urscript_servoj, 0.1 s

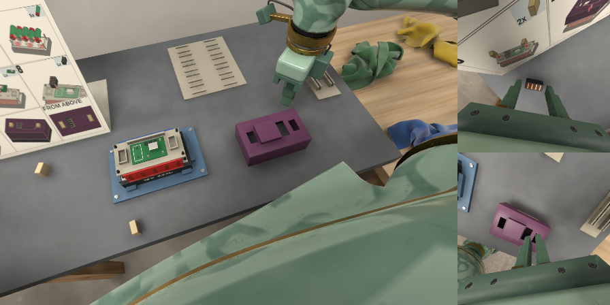R joints 85 73 -79 136 -129 114 -5, 334 -289 123, -1 0 -100, 50 -86 0, 9. L joints 77 52 -74 62 111 -103 -12, 549 455 30, -1 1 -100, -80 -60 1, 48. Torso joints 355. Base. Head -29 62. Camera 116 -31 472, 41 -23 -88, -48 -88 0
servoj([1.4918, 1.2725, -1.3763, 2.3713, -2.2454, 1.9850, -0.0872]) # right
rq_move(233) # right
servoj([1.3411, 0.9030, -1.2971, 1.0757, 1.9454, -1.8000, -0.2064]) # left
rq_move(144) # left
set_torso([0.355])
set_base([0.000, 0.000, 0.0000])
set_head([-0.5013, 1.0826])

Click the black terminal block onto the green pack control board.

servoj([1.3237, 0.8950, -1.2951, 1.0624, 1.9284, -1.7747, -0.2236]) # left
set_base([0.000, 0.000, 0.0002])
